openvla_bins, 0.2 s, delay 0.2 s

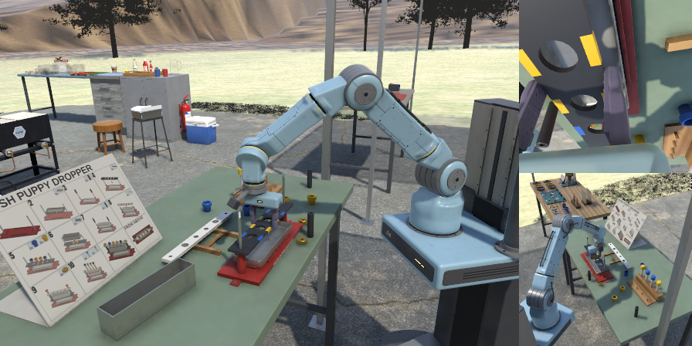R -12 134 1147, 2 94 34, -91 -12 39, 55. Camera 596, -2 -94 -33

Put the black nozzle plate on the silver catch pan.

128 128 128 128 128 128 156
